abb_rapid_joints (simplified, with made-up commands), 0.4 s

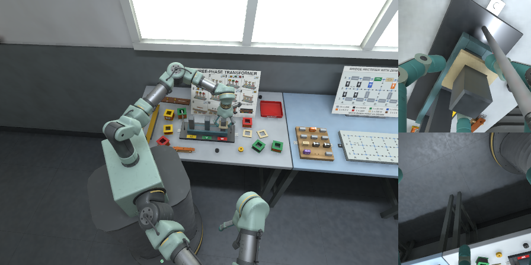R joints 120 75 -92 127 -118 136 87, 325 -363 252, 0 0 -100, -13 99 0, 142, tips 0 -82 147, 71 41 147, -71 41 147. L joints 106 34 -117 86 -102 88 -39, 558 225 104, 0 2 -100, 49 -87 -2, 56, tips 0 35 147, 28 -17 146, -34 -21 146. Torso joints 315. Base. Camera 115 -512 1175, 21 55 -81, 92 -40 -3
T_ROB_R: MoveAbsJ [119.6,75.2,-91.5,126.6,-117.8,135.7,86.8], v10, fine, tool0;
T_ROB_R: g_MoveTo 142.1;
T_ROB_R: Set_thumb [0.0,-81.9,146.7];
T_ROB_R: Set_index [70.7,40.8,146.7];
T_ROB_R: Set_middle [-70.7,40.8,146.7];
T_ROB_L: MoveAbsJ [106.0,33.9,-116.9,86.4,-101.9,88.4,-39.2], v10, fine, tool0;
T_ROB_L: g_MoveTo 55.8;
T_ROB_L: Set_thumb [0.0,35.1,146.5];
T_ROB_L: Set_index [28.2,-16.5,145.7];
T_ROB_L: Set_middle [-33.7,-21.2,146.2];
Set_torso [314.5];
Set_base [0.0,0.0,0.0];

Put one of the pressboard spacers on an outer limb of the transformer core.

T_ROB_R: Set_thumb [0.0,-81.8,146.7];
T_ROB_R: Set_middle [-70.7,40.8,146.8];
T_ROB_L: MoveAbsJ [101.1,33.9,-117.0,86.0,-103.9,84.0,-36.7], v150, fine, tool0;
T_ROB_L: g_MoveTo 41.3;
T_ROB_L: Set_thumb [0.0,32.1,146.5];
T_ROB_L: Set_index [28.0,-16.5,145.8];
T_ROB_L: Set_middle [-30.8,-16.2,146.3];
Set_base [0.0,0.3,0.0];
